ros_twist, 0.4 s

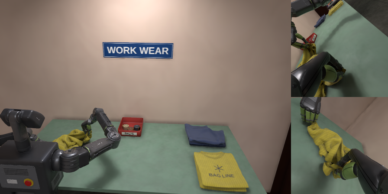R 559 -126 109, 2 0 -100, 22 97 0, 0, tips 15 35 125, 22 50 126, 8 49 127, -13 47 122, -28 49 109. L 333 92 48, -1 1 -100, -26 97 1, 0, tips 15 -37 125, 21 -53 126, 2 -49 125, -12 -47 122, -27 -49 110. Base. Camera -830 -663 994, 93 6 -37, 6 -100 0

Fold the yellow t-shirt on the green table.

right_twist: {linear: {x: -0.019, y: -0.079, z: 0.016}, angular: {x: 0.00, y: 0.02, z: -0.09}}
right_gripper: {position: 0.000}
right_thumb: {thumb_x: 0.000, thumb_y: 0.000, thumb_z: 0.000}
right_index: {index_x: 0.000, index_y: 0.000, index_z: 0.000}
right_middle: {middle_x: 0.000, middle_y: 0.000, middle_z: 0.000}
right_ring: {ring_x: 0.000, ring_y: 0.000, ring_z: 0.000}
right_little: {little_x: 0.000, little_y: 0.000, little_z: 0.000}
left_twist: {linear: {x: 0.000, y: -0.001, z: 0.000}, angular: {x: 0.00, y: 0.00, z: 0.00}}
left_gripper: {position: 0.000}
left_thumb: {thumb_x: 0.000, thumb_y: 0.000, thumb_z: 0.000}
left_index: {index_x: 0.000, index_y: 0.000, index_z: 0.000}
left_middle: {middle_x: 0.000, middle_y: 0.000, middle_z: 0.000}
left_ring: {ring_x: 0.000, ring_y: 0.000, ring_z: 0.000}
left_little: {little_x: 0.000, little_y: 0.000, little_z: 0.000}
cmd_vel: {linear: {x: 0.000, y: 0.000}, angular: {z: 0.000}}
